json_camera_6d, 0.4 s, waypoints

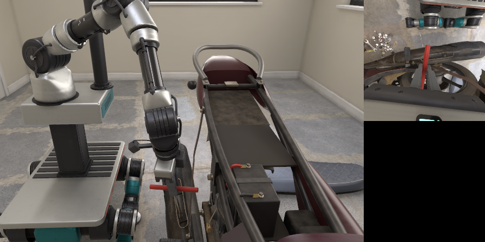R -24 207 858, 9 75 66, 16 -66 73, 14. Camera 1145, 0 -90 -43
{"arm": {"position": [-0.024, 0.207, 0.858], "rotation": [-0.983, -0.038, 0.180, 0.160, -0.663, 0.731], "gripper": 0.014}}

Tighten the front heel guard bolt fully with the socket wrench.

{"arm": {"position": [-0.028, 0.218, 0.849], "rotation": [-0.577, -0.498, 0.647, 0.810, -0.447, 0.379], "gripper": 0.000}}
